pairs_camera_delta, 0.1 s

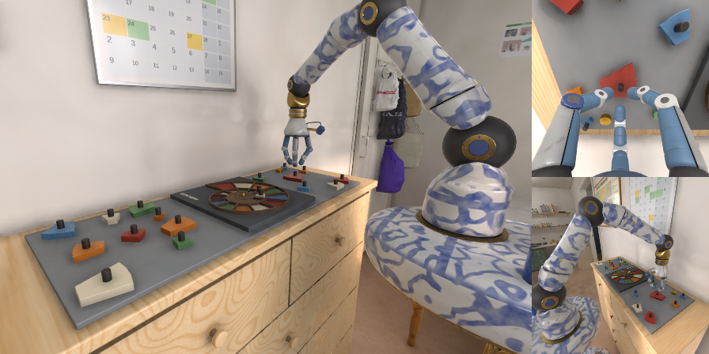R 103 -54 932, -1 96 27, -94 7 -32, 23, tips 0 -20 147, 17 10 146, -18 10 146. Base. Camera 266, 2 -96 -27

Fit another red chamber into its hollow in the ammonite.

position x=-1 y=+15 z=+3 grip=-1 thumb thumb_x=+0 thumb_y=+1 thumb_z=+0 index index_x=+0 index_y=+0 index_z=+0 middle middle_x=+0 middle_y=+0 middle_z=+0 | base forward=+0 left=+0 turn_left=+0.0
